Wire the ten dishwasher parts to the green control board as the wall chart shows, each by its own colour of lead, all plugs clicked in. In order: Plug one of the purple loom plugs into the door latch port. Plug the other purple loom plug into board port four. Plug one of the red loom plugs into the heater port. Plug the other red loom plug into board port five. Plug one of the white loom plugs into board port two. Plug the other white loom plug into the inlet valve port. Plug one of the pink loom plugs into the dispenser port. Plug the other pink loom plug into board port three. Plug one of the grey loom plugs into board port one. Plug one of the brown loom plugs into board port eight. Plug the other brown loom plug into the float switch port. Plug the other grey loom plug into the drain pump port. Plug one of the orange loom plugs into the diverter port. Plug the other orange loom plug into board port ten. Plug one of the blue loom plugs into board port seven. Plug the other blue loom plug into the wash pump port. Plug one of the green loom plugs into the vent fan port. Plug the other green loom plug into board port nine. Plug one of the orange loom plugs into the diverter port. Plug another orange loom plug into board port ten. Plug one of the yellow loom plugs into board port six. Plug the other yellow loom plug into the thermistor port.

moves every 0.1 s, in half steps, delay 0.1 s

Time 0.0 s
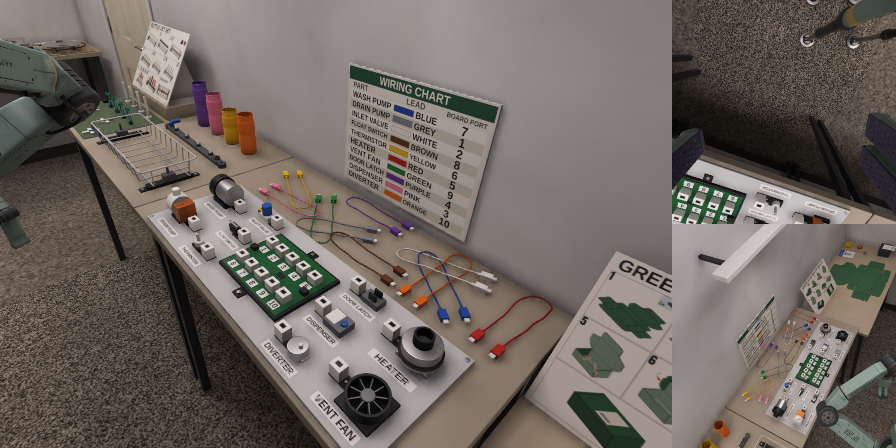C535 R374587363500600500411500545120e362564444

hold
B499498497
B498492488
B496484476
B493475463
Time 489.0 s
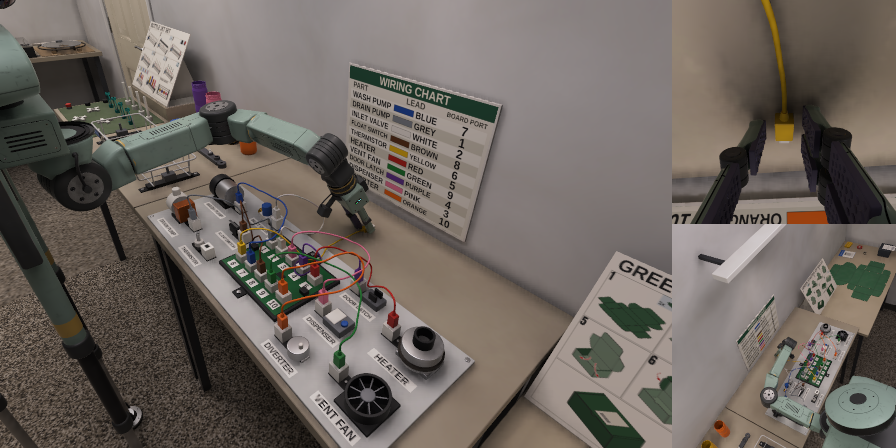C535 R516645457541588525448500585030e422596499

hold
hold
hold
hold
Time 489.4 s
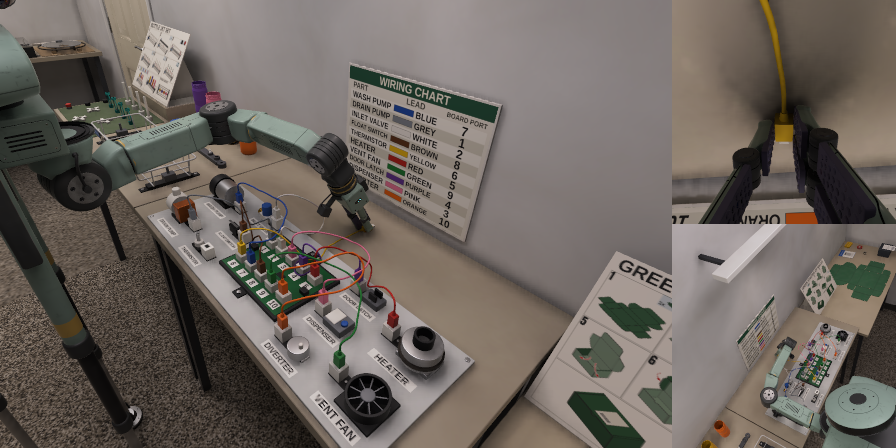C535 R516645457540588525448499585015e422596499

R500498497497500500500
R501466498492500512500
R503432503487500521500
R503438500490500518500
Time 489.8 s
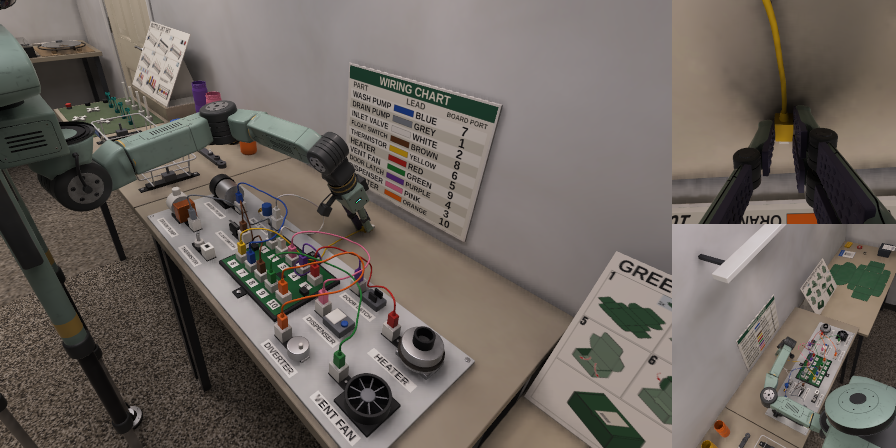C535 R516641457536591522448500585015e423593497

R500476500
hold
R502500501
hold
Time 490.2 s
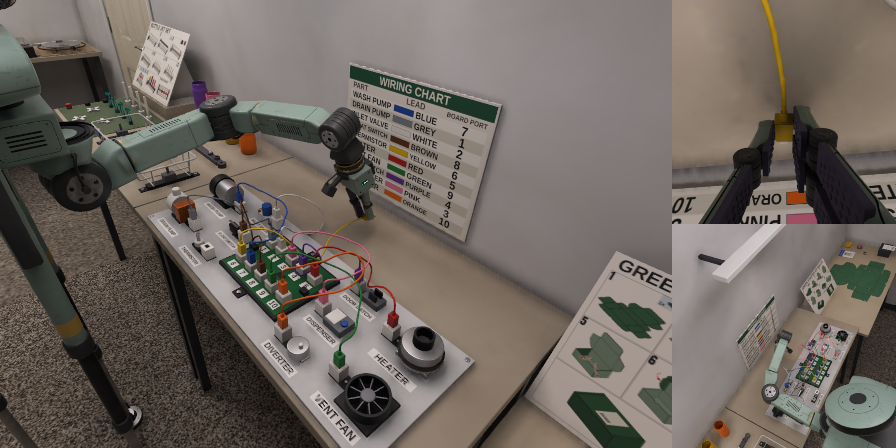C535 R516636457531593519448500585015e424592496

R500498500498498499500
R497490497497486495500
R494478498494472489500
R493472496493464486500
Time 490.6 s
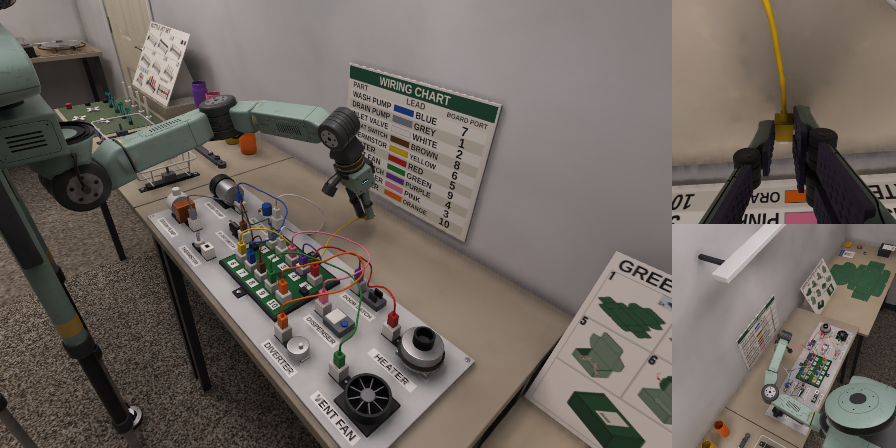C535 R516635457531593519445502583015e424591496

R491472498492462485500
R493472496492462485500
R491472498492464485500e496494502
R493472496492464485500e496494502
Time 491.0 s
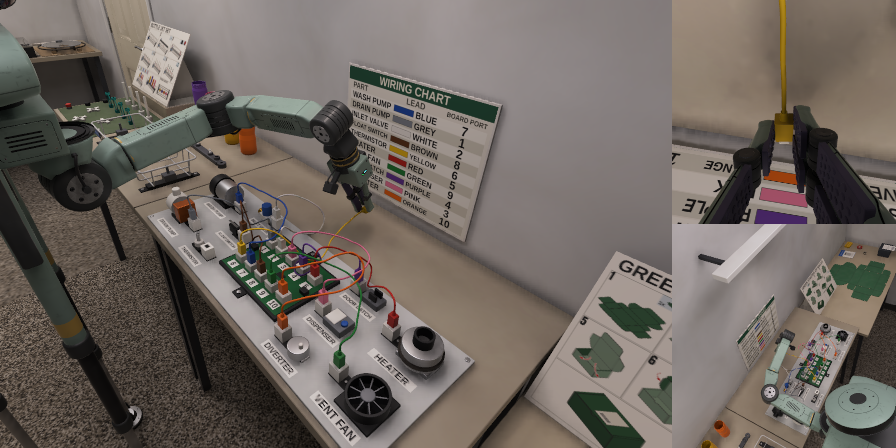C535 R515629456536590523426513566015e423589497

R494472498490464484500e496492502
R494472498490464484500e497490500
R491474498490464484500e497492500
R493472496490464484500e498494499
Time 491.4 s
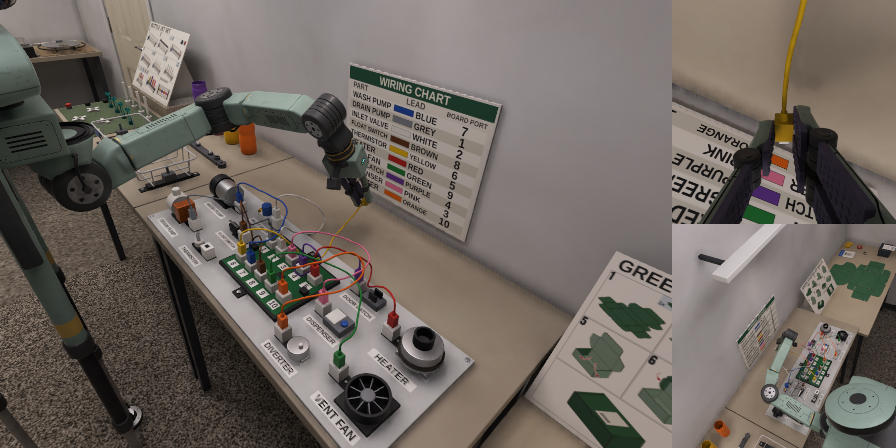C535 R513624456540588527414525544015e422587497

R493472496490466484500
R493474496489466482500
R493474496490466481500
R493474496490466481500
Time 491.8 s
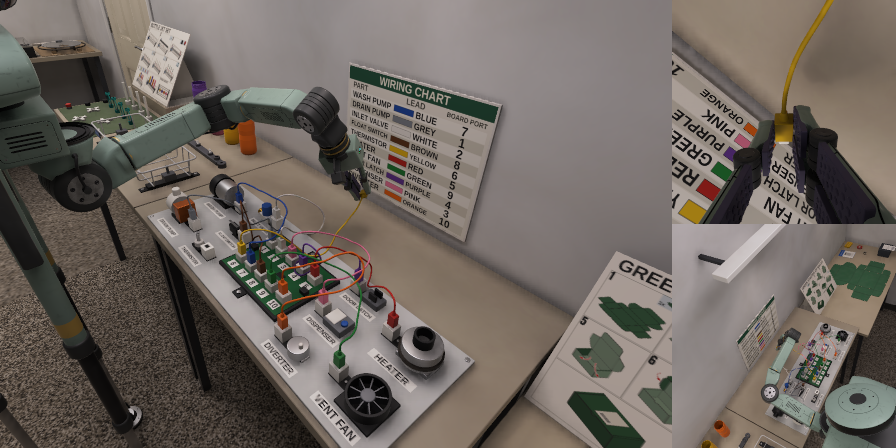C535 R511617455544584532410540516015e421585497

R493472496487466481500
R493472496486466480500
R491472498486468480500
R490472496486468480500
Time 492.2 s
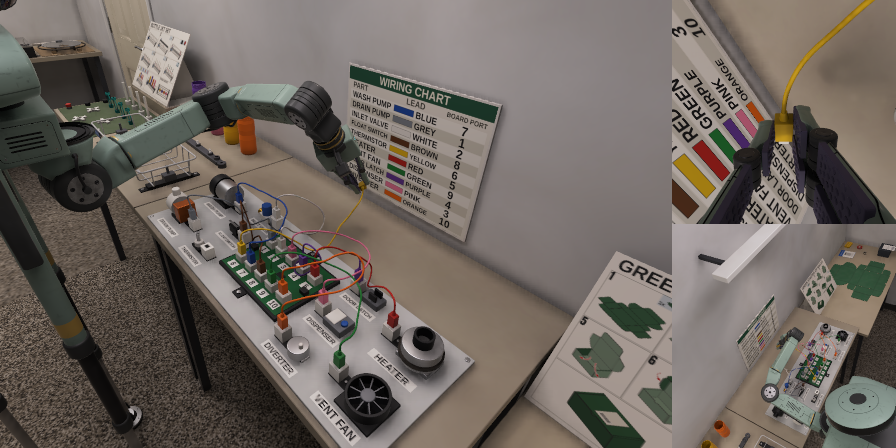C535 R510612454547581535415552494015e421584496

R490474496487468481500
R487478494489468479500e494478498
R484480491487468478500e490472499
R480480493484468478500e490480502
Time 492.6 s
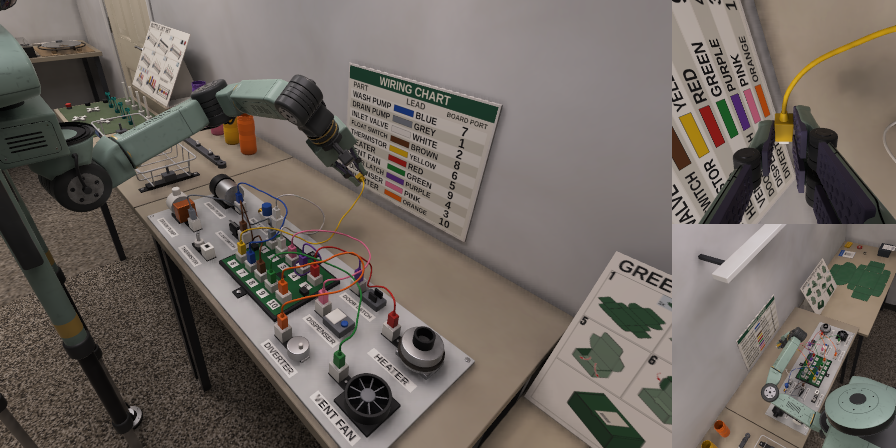C535 R507606453551577540430563468015e420580496

R478484491483470480500
R477490490484470478500
R474492488486470477500
R472496489484470476500e489482504
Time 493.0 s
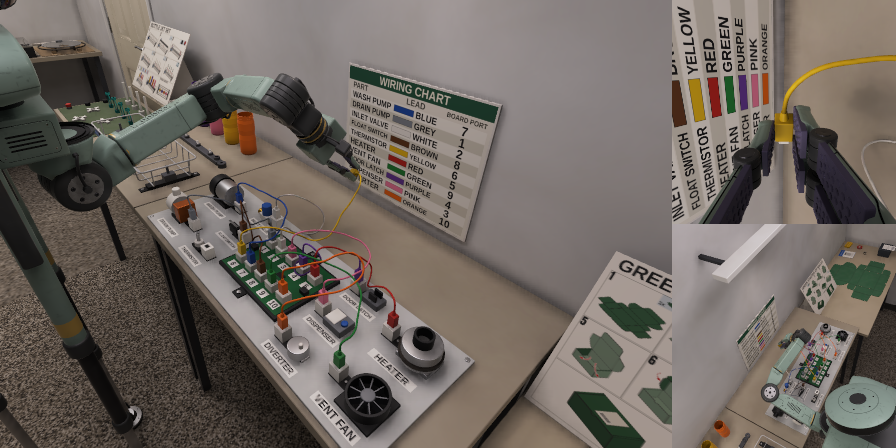C535 R504604451553574542447568449015e419579497

R472498489483470477500e485474502
R472500489483472477500
R472502489483472477500
R472502489483472477500
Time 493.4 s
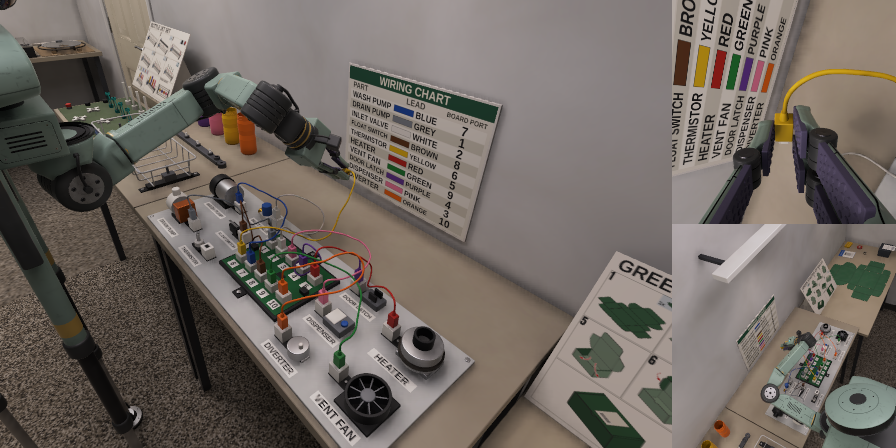C535 R498603449556569545471568433015e417576497

R472500489483472477500e497492500
R474500488481474476500e491476498
R472500489483474474500
R472502489481474476500
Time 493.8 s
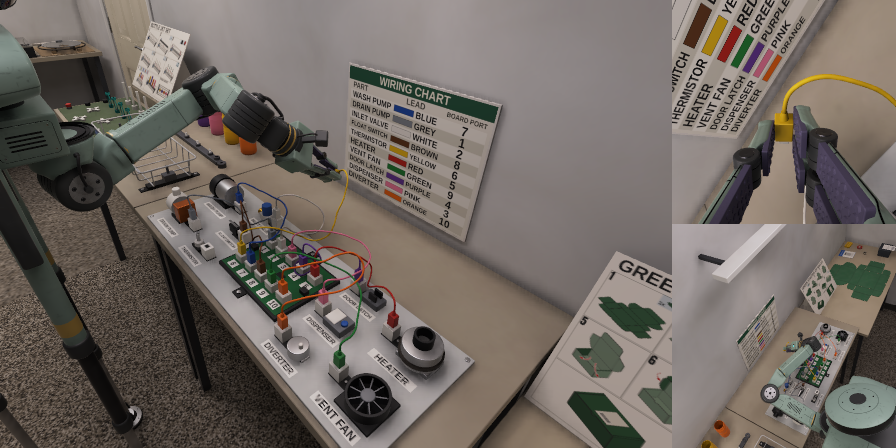C535 R492603447559565548497562422015e416575497

R472502489481474476500e498490496
R472502489481474476500e492476493
R472500489483476474500e495482493
R472502489480476474500
